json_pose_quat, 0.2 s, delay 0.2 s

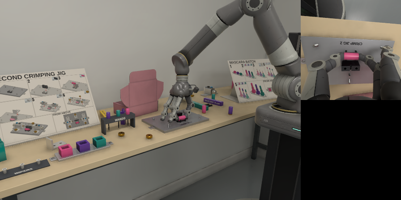R 337 -369 890, 8 12 -99, 100 0 8, 37, tips 0 -30 174, 30 101 175, 0 30 176, -30 96 176. Base. Camera 1120 454 1283, -56 -78 -27, -81 58 0
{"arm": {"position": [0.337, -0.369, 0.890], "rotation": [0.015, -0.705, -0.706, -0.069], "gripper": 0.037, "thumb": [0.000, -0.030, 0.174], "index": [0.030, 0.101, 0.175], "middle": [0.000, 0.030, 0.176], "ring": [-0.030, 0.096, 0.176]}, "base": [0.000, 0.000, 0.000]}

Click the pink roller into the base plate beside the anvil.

{"arm": {"position": [0.340, -0.369, 0.891], "rotation": [0.018, -0.704, -0.707, -0.069], "gripper": 0.041, "thumb": [0.000, -0.034, 0.173], "index": [0.030, 0.099, 0.176], "middle": [0.000, 0.032, 0.177], "ring": [-0.030, 0.097, 0.175]}}
